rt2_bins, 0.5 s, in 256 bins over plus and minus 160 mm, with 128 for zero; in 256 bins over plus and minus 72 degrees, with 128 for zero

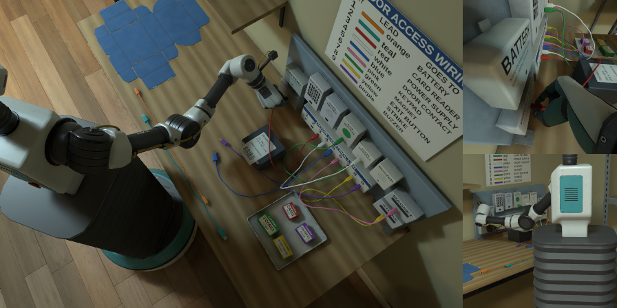R 521 -572 59, 42 -38 -83, -74 -67 -7, 2, tips 14 35 124, 17 58 126, 7 45 62, -10 43 55, -22 42 50. Base. Camera -153 -658 1216, 32 16 -93, 33 -94 -5

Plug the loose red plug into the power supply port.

0 127 128 130 128 128 128 236 128 121 129 127 136 129 128 128 129 128 128 128 128 128 128 128 128 128
